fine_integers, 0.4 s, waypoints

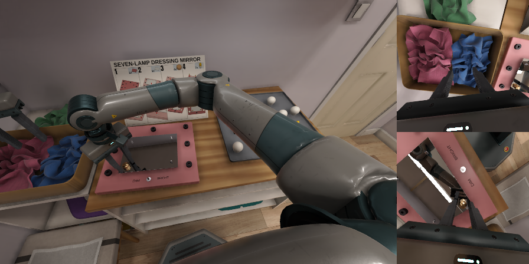R 482 144 56, 0 -1 -100, -59 81 0, 37. L 611 413 155, 0 0 -100, 12 -99 0, 60. Base. Head -19 49. Camera 129 -22 568, 62 -21 -76, -33 -95 0
48239,14386,5589,9677,-29853,68,3697,61114,41271,15541,-31347,-1858,5,5985,0,0,0,-3311,8564

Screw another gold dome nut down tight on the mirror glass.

48342,13842,8587,9683,-29852,64,3697,61115,41254,15548,-31349,-1857,7,5985,2,5,0,-3305,8564
